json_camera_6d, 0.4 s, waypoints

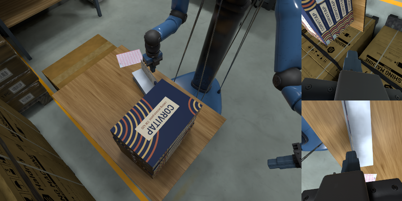R 10 -174 1071, 1 51 86, -86 44 -25, 0. L 405 211 635, -74 33 59, 46 89 8, 0. Base. Camera 1694, -1 -50 -86
{"right": {"position": [0.010, -0.174, 1.071], "rotation": [0.505, 0.741, -0.443, -0.863, 0.438, -0.250], "gripper": 0.000}, "left": {"position": [0.405, 0.211, 0.635], "rotation": [0.495, -0.328, 0.804, 0.457, 0.886, 0.080], "gripper": 0.000}, "base": [0.000, 0.000, 0.000]}

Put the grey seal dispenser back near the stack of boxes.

{"right": {"position": [0.008, -0.175, 1.072], "rotation": [0.505, 0.740, -0.445, -0.863, 0.439, -0.248], "gripper": 0.000}, "left": {"position": [0.403, 0.210, 0.634], "rotation": [0.497, -0.328, 0.803, 0.458, 0.885, 0.079], "gripper": 0.000}, "base": [0.000, -0.001, 0.000]}
